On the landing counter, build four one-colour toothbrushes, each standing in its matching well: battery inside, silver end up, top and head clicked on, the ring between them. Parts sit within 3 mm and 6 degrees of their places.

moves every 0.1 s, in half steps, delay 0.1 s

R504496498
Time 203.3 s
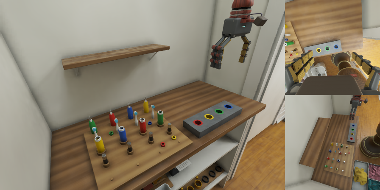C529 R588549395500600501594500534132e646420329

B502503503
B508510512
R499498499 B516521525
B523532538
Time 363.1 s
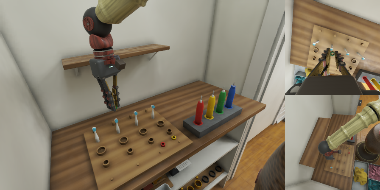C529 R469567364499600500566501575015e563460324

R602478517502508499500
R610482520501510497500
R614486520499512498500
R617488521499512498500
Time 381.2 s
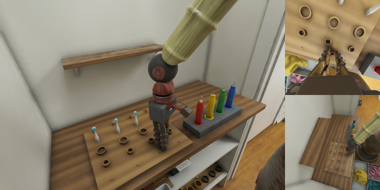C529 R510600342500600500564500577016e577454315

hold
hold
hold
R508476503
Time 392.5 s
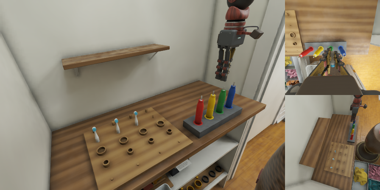C529 R587556390498600500587501550011e623437305

R569496504
R544516503
R521524503
R506518499499500498500
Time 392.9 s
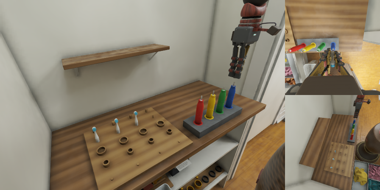C529 R597559391500600500587500550011e624437304

R502506499
hold
hold
hold
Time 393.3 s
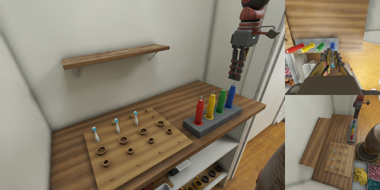C529 R597559391500600500587500550011e624437305

hold
R501500497
hold
R501498497
hold
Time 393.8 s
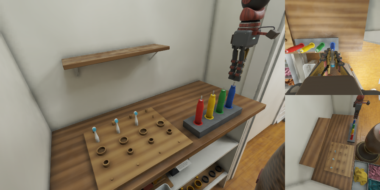C529 R596559391500600500587500550011e624437305

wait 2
R502500499
R503502501501500497500
R502508499
R502510499
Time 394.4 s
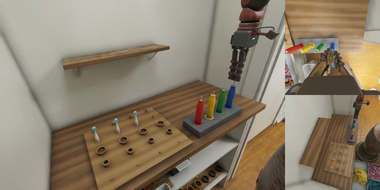C529 R596560391501600500587499550011e623437306

R503514496
R502512499
hold
R502500499
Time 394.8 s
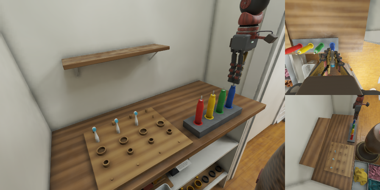C529 R597563391501600500587499550011e623438307

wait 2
R502510499
R502520499
R501524497
R501520497
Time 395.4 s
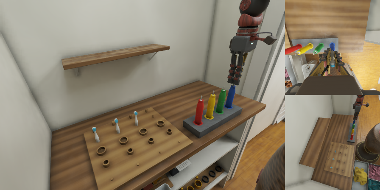C529 R596565391501600500587499550011e623438308

R503520496
R504516498
R503514496
hold
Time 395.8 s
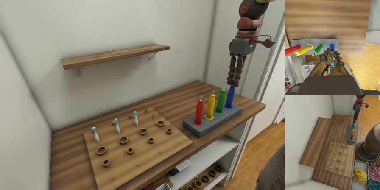C529 R596566391501600501587499550011e622438309

R503506496
R503496496
R503486496
R503476496
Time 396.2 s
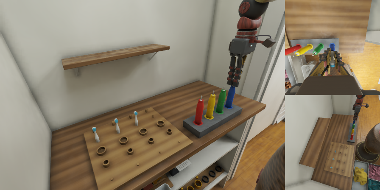C529 R596566391501600500587499550011e623438308

R503478496
hold
R502496499
hold
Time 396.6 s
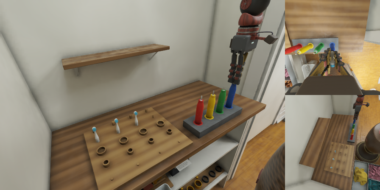C529 R597563391501600500587499550011e623438307

hold
hold
R501504497
R502512499
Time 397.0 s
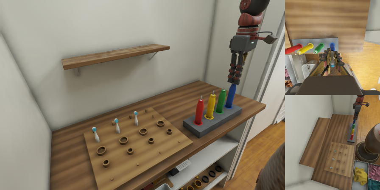C529 R597564391501600500587499550011e623438307

R502516499
R502510499
R501504497
hold
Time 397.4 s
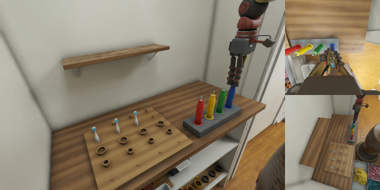C529 R596566391501600500587499550011e622438309

hold
R501500497500500500520
hold
hold
hold
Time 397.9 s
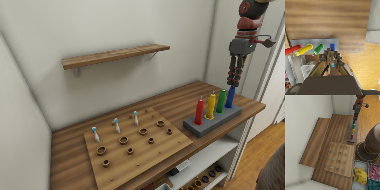C529 R596566391501600500587499550016e622438309

R504500498
hold
hold
hold
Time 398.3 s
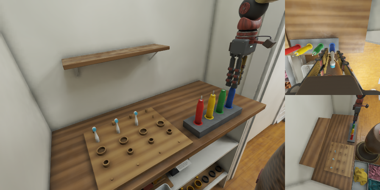C529 R597567391501600500587499550031e622438309

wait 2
R500468500
R500438500
R500414500
R501410497
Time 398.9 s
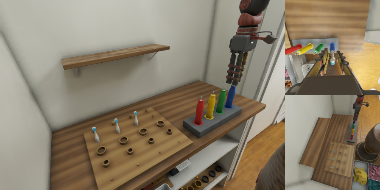C529 R596559391501600501587499550031e624437304

R493418499
R483430497
R471448496
R461460493
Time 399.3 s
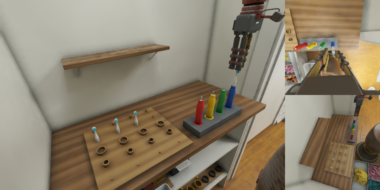C529 R593543390501600501587498550031e626435299

R446476491
R434488488
R421504485
R412516485
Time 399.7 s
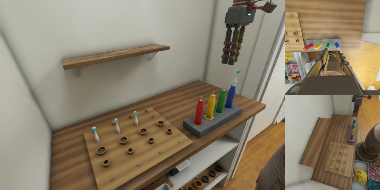C529 R582540389502600501587498550031e624435301

R403530483
R395536482
R391540482
R390540480
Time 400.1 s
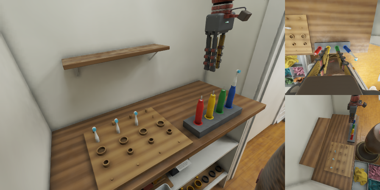C529 R559547385502600500587498550031e616437309

R391540482
R391540482500502504500
R391542482
R391542482
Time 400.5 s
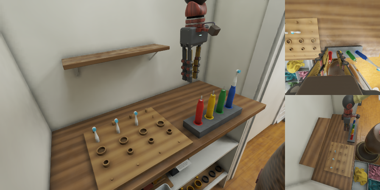C529 R539555382502600501587498549031e604441317

R391540482
R390540485
R390540485
R390540485500500504500
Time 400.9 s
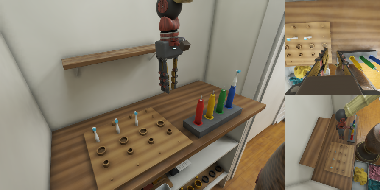C529 R516563379502600500587498549031e588447323

R391540482
R395540482
R406538486
R423534489
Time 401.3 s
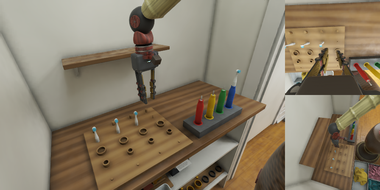C529 R494572375501600500587499549031e572456327

R450532493
R476526496
R494516501
hold
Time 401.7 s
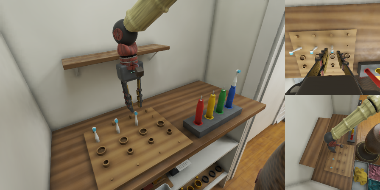C529 R484579374501600500587499549031e566461328

hold
R502496499
hold
R504512498
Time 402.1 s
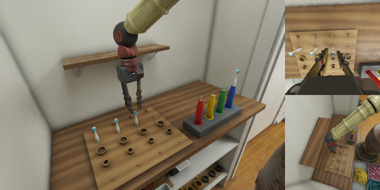C529 R484579374500600500587500549031e566461328

R504540498
R504568498
R503582501
R504576500
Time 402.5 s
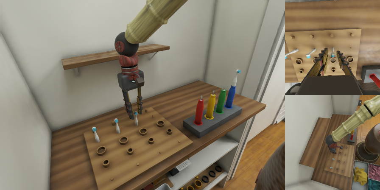C529 R484591374500600500587500549031e562466331

R504556500
R504530498
hold
hold
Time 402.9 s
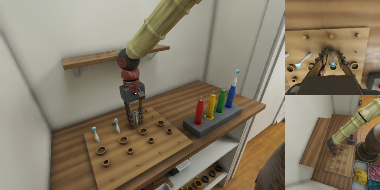C529 R484600374500600500587500549031e560469332

hold
R504498500500500500469
hold
hold
